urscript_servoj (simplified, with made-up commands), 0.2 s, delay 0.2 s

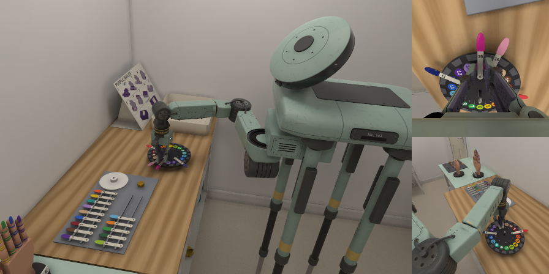R joints 81 95 -85 110 -85 95 -50, 645 -214 52, -1 -4 -100, 98 -19 0, 17. Torso joints 618. Base. Camera 358 928 853, 7 -86 -50, -99 -12 7
servoj([1.4123, 1.6656, -1.4785, 1.9151, -1.4841, 1.6567, -0.8694])
rq_move(220)
set_torso([0.618])
set_base([0.000, 0.000, 0.0000])

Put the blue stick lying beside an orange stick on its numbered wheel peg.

servoj([1.3694, 1.7179, -1.4296, 1.9157, -1.4150, 1.6923, -0.7264])
set_base([0.000, 0.000, -0.0003])
